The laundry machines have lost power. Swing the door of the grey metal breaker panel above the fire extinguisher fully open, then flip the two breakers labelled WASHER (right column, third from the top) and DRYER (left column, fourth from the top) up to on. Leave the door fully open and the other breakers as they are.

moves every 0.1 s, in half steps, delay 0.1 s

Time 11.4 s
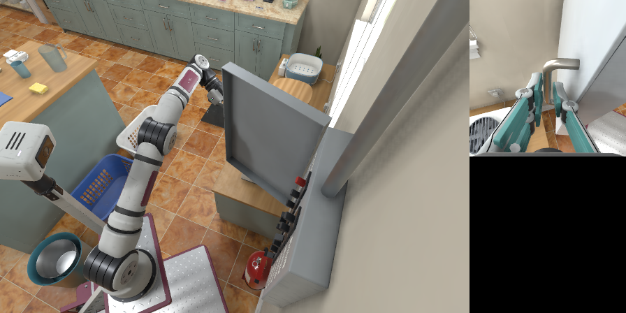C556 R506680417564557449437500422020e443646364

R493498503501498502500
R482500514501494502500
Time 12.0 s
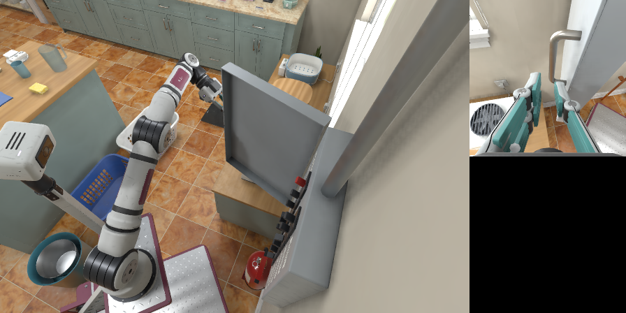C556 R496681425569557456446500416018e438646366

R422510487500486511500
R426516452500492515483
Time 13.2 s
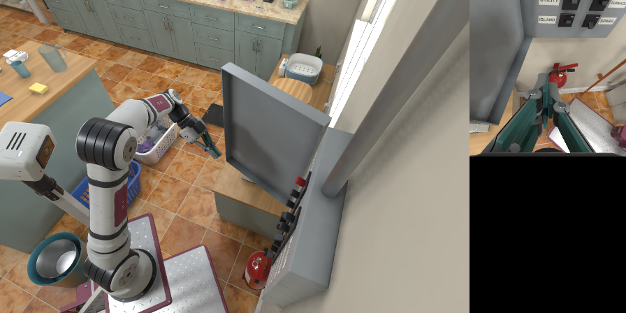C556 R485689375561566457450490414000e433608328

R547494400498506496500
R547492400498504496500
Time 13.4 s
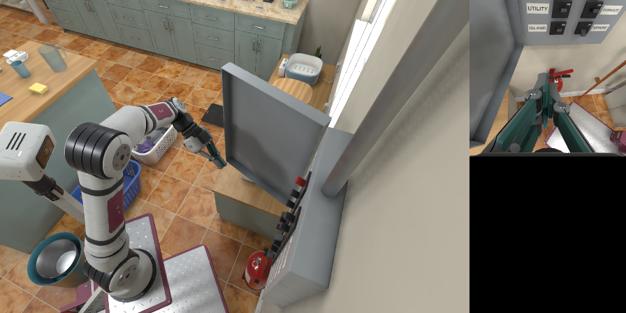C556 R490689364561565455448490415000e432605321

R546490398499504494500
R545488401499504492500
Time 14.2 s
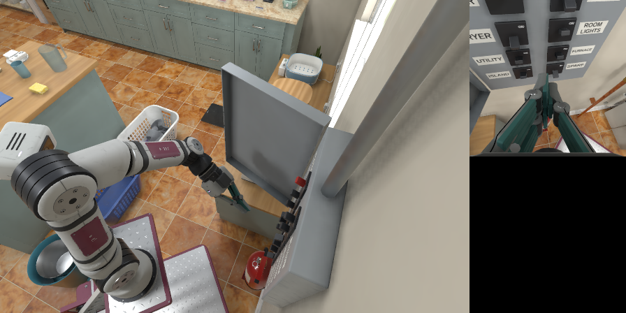C556 R509685320566558452444496418000e424597297

R531484418500500491500
R522488442499500494500
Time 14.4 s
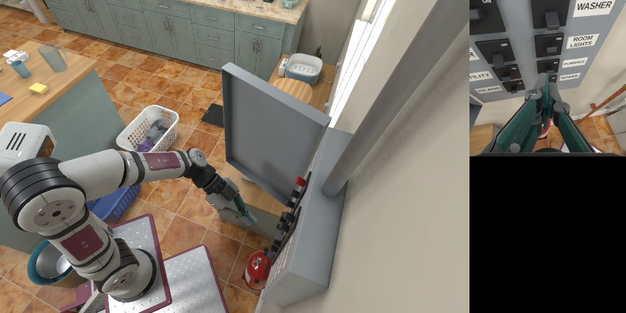C556 R513683310567556452443499418000e421596292

R513492470
R506496489
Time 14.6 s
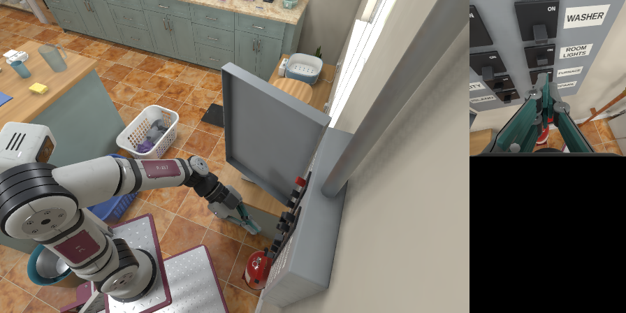C556 R515682305568555452443500418000e419596289

hold
hold
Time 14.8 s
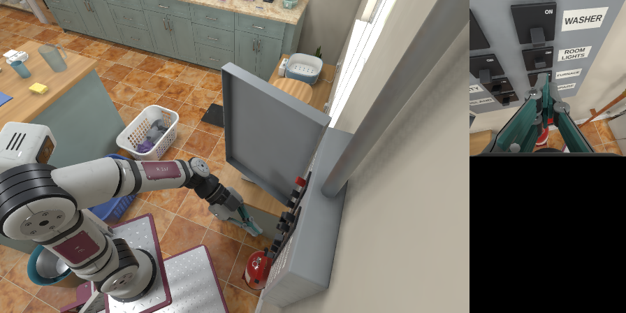C556 R515682304568555452443500418000e419596289

R513500494
R529500487
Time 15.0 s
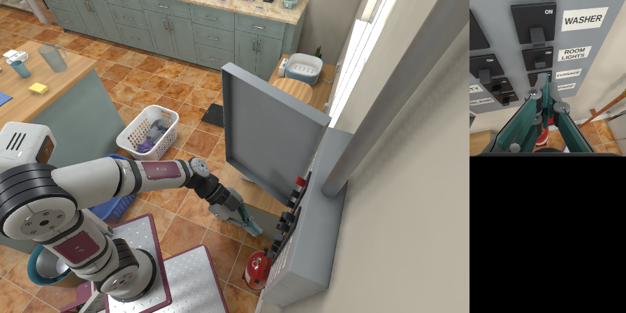C556 R516682304569555452443500418000e419596289

R542502481502500499500
R546500479
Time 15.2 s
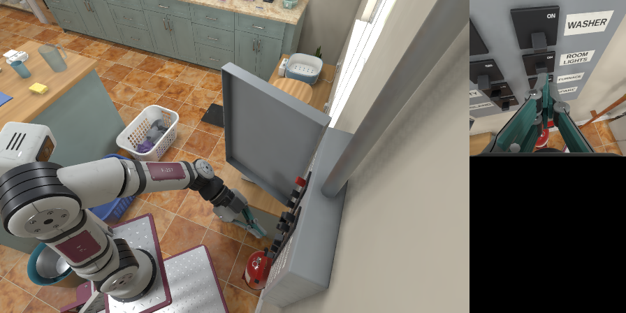C556 R520682302568555452443500418000e421596290

R536498484
R524496489
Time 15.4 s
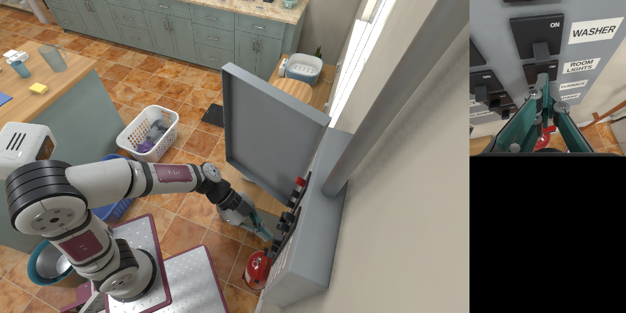C556 R525683300568555452443500418000e423596291

R511486495499500498500
R504476498
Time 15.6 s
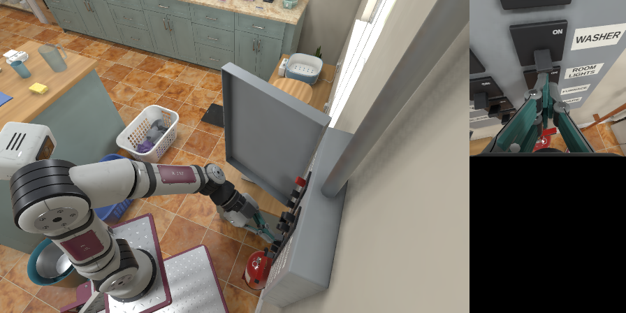C556 R527682299569555452443500418000e424596291

R497470499
R502468499
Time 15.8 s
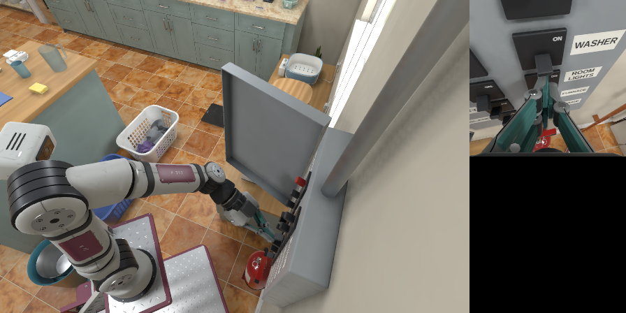C556 R526680299569555452443500418000e424596291

R503478497
hold
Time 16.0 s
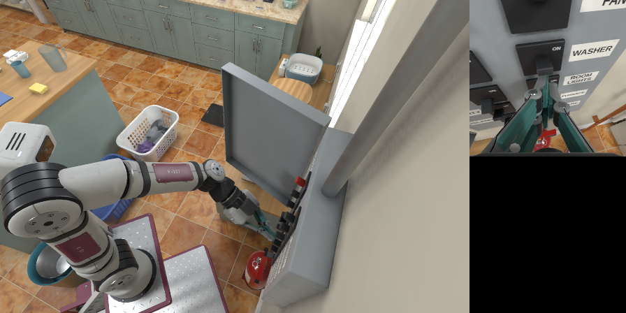C556 R527677299569554452443500418000e422596290

R500498500
hold
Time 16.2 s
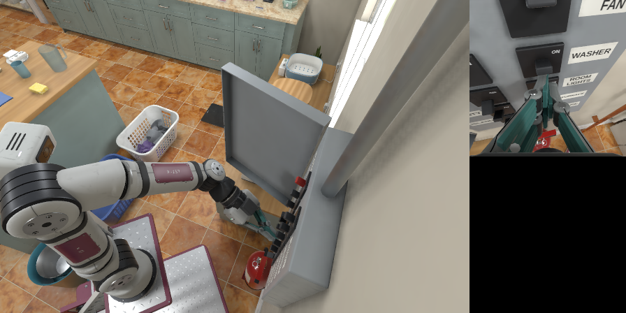C556 R526676299569554452443500418000e421596289

R498498501
R485498505
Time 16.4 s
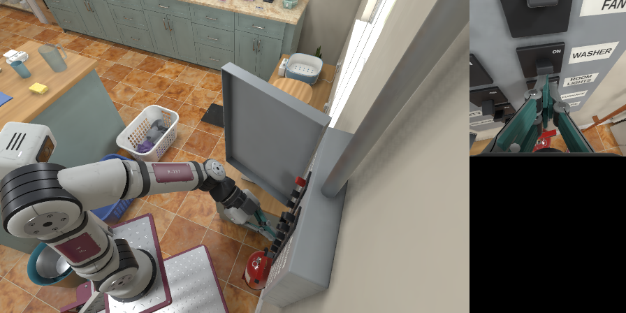C556 R527676299569554452443500418000e422596289

R473500512
R465510525
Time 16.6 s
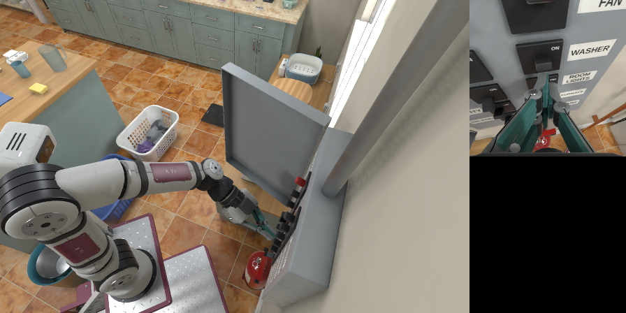C556 R524677300569554452443500418000e421596289

R467522539
R488542556
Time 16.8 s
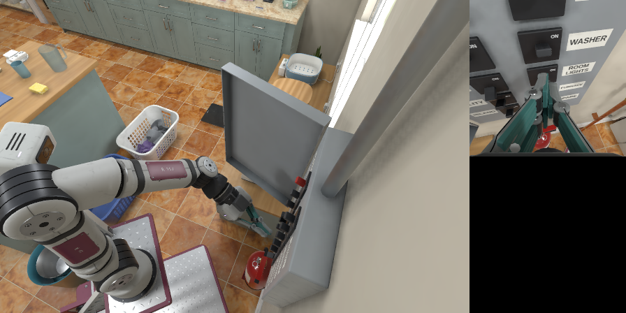C556 R520678303569554452443500418000e420596289

R512558567501498502500
R527568574
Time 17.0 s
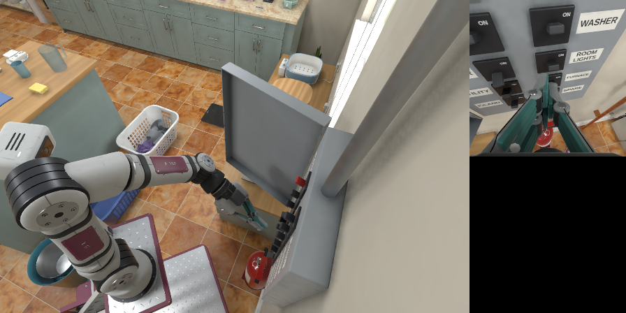C556 R520684310569554452443500418000e423596292

R528566571
R534556555
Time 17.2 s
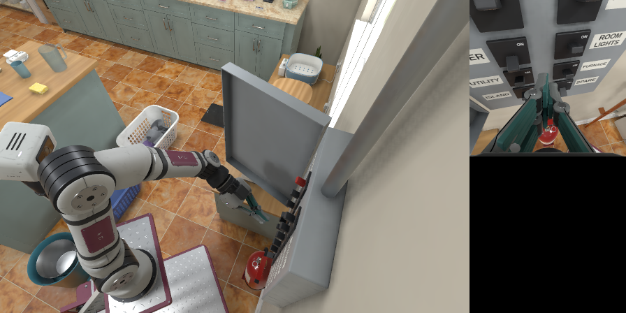C556 R523691318569555452443500418000e431599300

R541544537
R544526511
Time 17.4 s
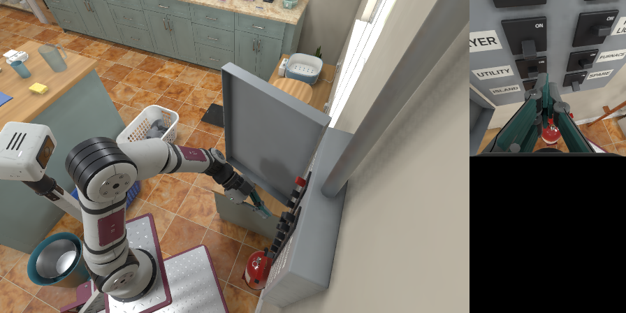C556 R527697324569554452443500418000e438602308

R543508489
R534498483
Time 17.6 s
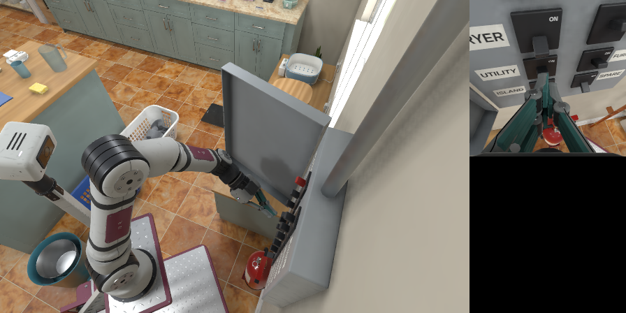C556 R532700324569555452443500418000e443604311

R524494489
R511486495
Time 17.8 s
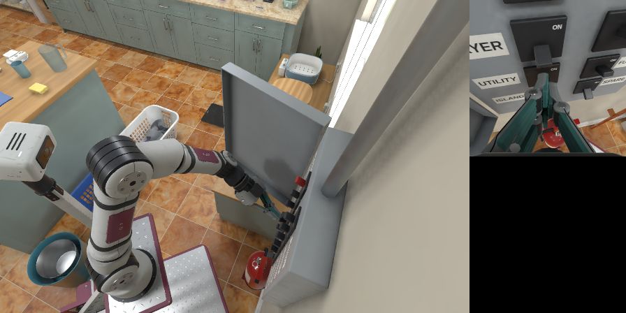C556 R535700323569555453443500418000e445605311

R503476497
R499468498
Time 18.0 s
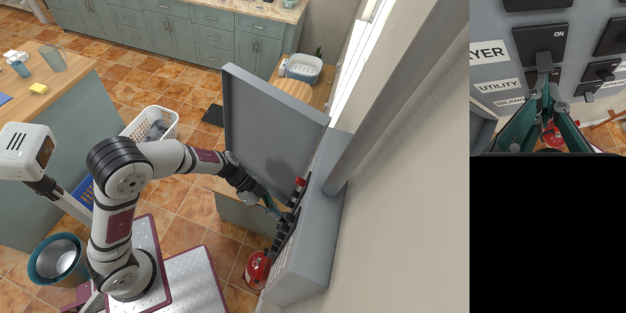C556 R536698322569555453444500417000e445605311

R501468497
R505478496
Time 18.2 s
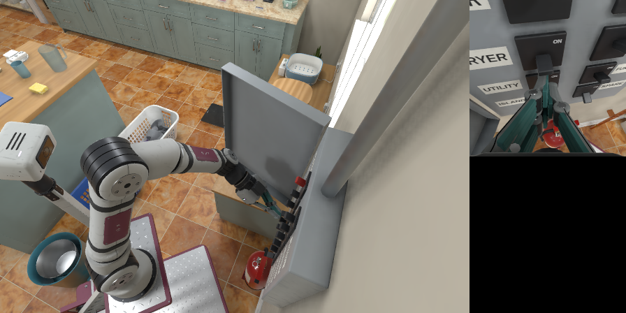C556 R536695323569555453444500417000e443604309

hold
R500498500
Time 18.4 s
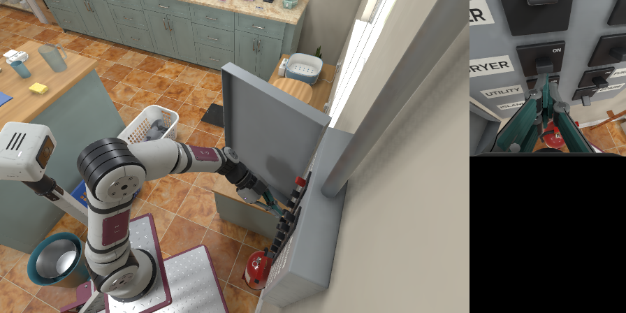C556 R536694322569555453444500417000e442603308

hold
R498498501500500500510
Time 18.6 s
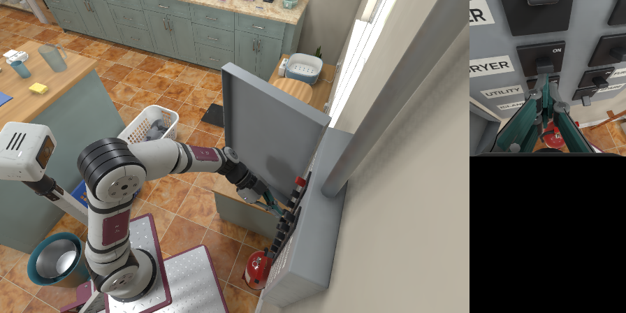C556 R536694322569555453444500417000e442603308

R490498502500500500507
R479496507500500500520
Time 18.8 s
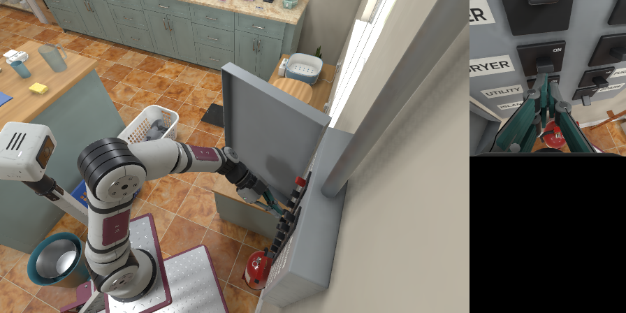C556 R536694322569555453443500417009e442603308

R462494513
R447490515500498500540
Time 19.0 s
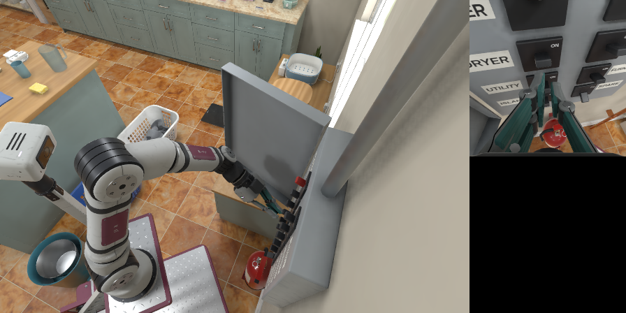C556 R533693323569555453444500417016e441603308

R438480513500498500540
R432472511500500500540
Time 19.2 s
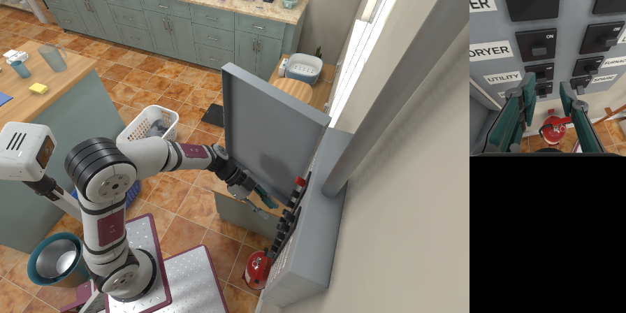C556 R527692325570555454444500417044e438602307

R430468510500500500540
R432470509500500500540
